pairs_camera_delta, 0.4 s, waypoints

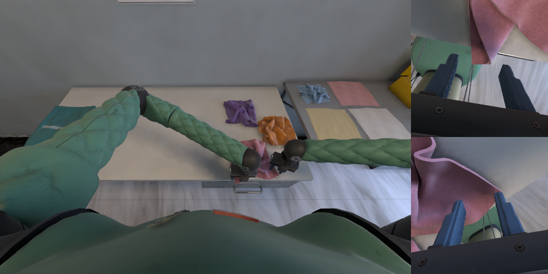R 363 167 764, 1 55 83, 91 34 -23, 39. L 166 202 735, 0 55 84, 100 1 -1, 55. Base. Head 0 56. Camera 1579, 0 -55 -83

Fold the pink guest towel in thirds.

R: position x=+1 y=+17 z=+26 rotation rx=+0.0 ry=-0.2 rz=-0.3 | L: position x=+3 y=+20 z=+31 | base forward=+0 left=+0 turn_left=+0.0 | head pan=+0.1 tilt=+0.0
